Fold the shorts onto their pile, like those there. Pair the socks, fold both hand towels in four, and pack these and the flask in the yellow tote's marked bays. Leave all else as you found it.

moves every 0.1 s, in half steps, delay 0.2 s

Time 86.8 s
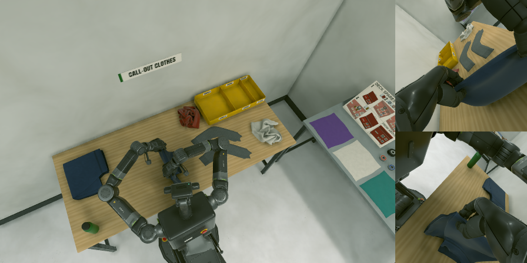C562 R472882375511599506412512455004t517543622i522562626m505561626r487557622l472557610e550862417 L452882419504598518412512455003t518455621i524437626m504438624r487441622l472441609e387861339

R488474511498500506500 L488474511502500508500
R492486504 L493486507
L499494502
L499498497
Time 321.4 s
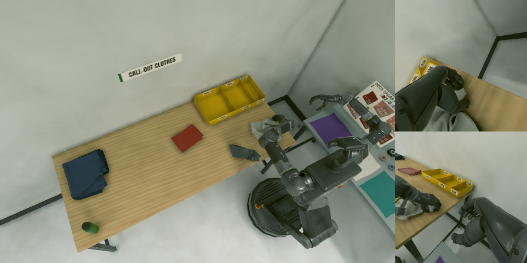C562 R737885511457587476428483567052t515514624i521580625m504580625r487580622l473582609e822858446 L678932499483598508492507401042t515481624i521424625m504423625r488423622l472421609e627856423

Lt501496500m500501500
Lt501488498i500506499m500502499
Lt502480496i499509499m500504499
Lt501484497m500505499r500502500l500503500
Lt501489497i500507499m500506499r500507500l500507500
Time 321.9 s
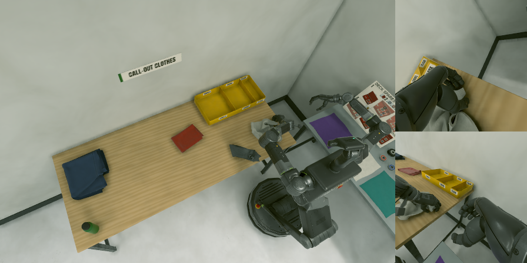C562 R737885511457587476428483567052t515514624i521580625m504580625r487580622l473582609e822858446 L678932498483598508492507401026t516469622i521430624m504426624r488425622l472423609e627856423

Lt499512503i501497501m500500501r500503500l500503500
Lt499510503i500497501r500505500l500505500
Lt499503502i500500501m500499501r500504500l500504500
Lt501490498i500506499m500502500
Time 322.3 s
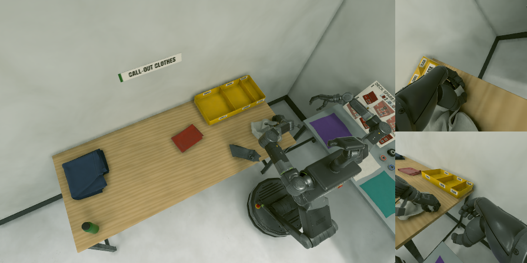C562 R737885511457587476428483567052t515514624i521580625m504580625r487580622l473582609e822858446 L678932499483598508492507401024t515470623i521432625m504429625r488430622l472428609e627856423

Lt502482495i500510498m500505499r500503500l500502500
Lt501488496i500507498r500503500l500503500
Lt500495499m500503499r500503500l500503500
Lt499501501i500501500r500503499l500503500
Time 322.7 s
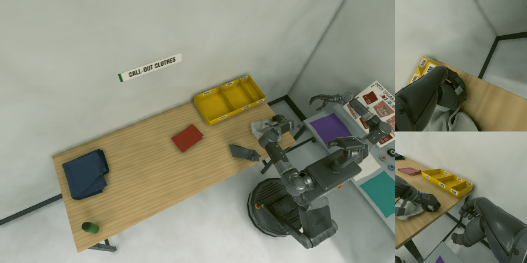C562 R737885511457587476428483567052t515514624i521580625m504580625r487580622l473582609e822858446 L678932499483598508492507401004t516456620i521440623m504434624r488436622l472434609e627856423

Lt500500501i500502500m500502500
Lt501492497i500506499m500504500r500502500l500502500
Lt501488495i499508498m500505499r500502500l500502500
Lt502483492i499511496m500506498r500503500l500503500
Lt503483491i499512495m500506498r500503500
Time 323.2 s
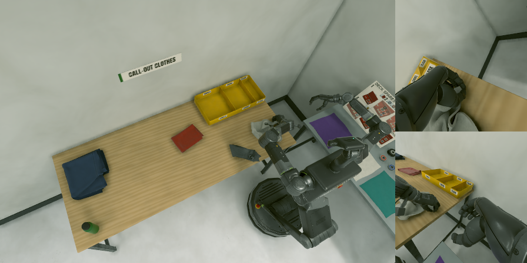C562 R737885511457587476428483567052t515514624i521580625m504580625r487580622l473582609e822858446 L678932499483598508492507401000t516452619i521443624m504437624r488438622l472437609e627856423

Lt503483491i500513495m500505499l500502500
Lt503482490i499515494m501506498r500502500
Lt504481489i499517493m501507498r500502500l500502500
Lt504480489r500502500
Lt504480488i499518493m500508498r500502500l501502500
Lt504479487i498518492m500508497r500502500l501502500
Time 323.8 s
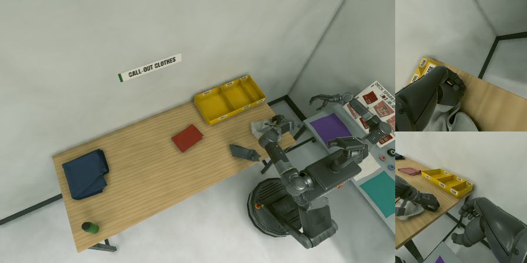C562 R737885511457587476428483567052t515514624i521580625m504580625r487580622l473582609e822858446 L678932499483598508492507401000t516448618i521443624m504440624r488442622l472441609e627856423

Li499519492m500509497
Lr500502500
Ll500501500
Lt505478487i501520491m501509496
